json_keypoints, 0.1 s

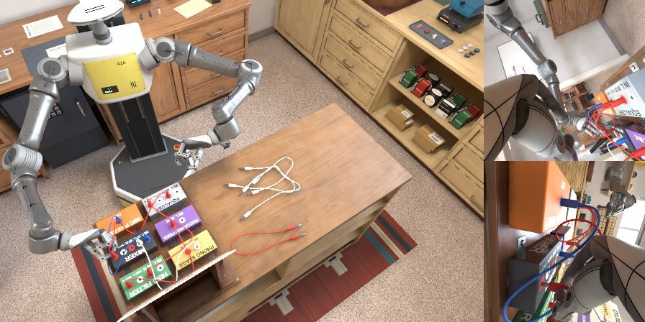R 828 -164 86, 72 50 -49, -54 84 7, 0, tips 18 40 122, 19 61 123, 7 49 69, -11 46 61. L 621 164 190, 72 -64 -27, 66 75 0, 13, tips 16 -30 122, 18 -71 123, 7 -47 80, -11 -43 71. Base. Camera 1349 121 1288, -52 20 -83, 34 94 2
{"right": {"points": [742.6, -224.5, 144.1, 833.8, -172.8, 85.0, 823.0, -156.0, 86.4], "thumb": [17.9, 39.6, 122.2], "index": [19.2, 61.5, 122.9], "middle": [7.0, 48.5, 69.1], "ring": [-10.7, 46.0, 61.0]}, "left": {"points": [534.3, 240.9, 221.6, 631.5, 176.2, 189.6, 609.9, 151.8, 189.7], "thumb": [16.3, -30.4, 122.4], "index": [18.0, -71.2, 123.5], "middle": [6.9, -47.2, 80.0], "ring": [-11.0, -43.3, 71.2]}, "base": [0.0, 0.0, 0.000]}

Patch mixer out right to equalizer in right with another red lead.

{"right": {"points": [742.4, -223.9, 131.5, 833.5, -172.1, 72.2, 822.7, -155.3, 73.6], "thumb": [22.8, 74.9, 101.1], "index": [26.7, 30.1, 98.4], "middle": [7.0, 48.5, 67.8], "ring": [-10.7, 47.0, 60.0]}, "left": {"points": [535.1, 241.0, 221.3, 632.3, 176.3, 189.2, 610.6, 151.9, 189.3], "thumb": [16.8, -30.4, 122.4], "index": [17.8, -71.2, 123.5], "middle": [6.9, -47.3, 80.2], "ring": [-11.1, -43.8, 70.6]}, "base": [0.0, 0.1, 0.000]}
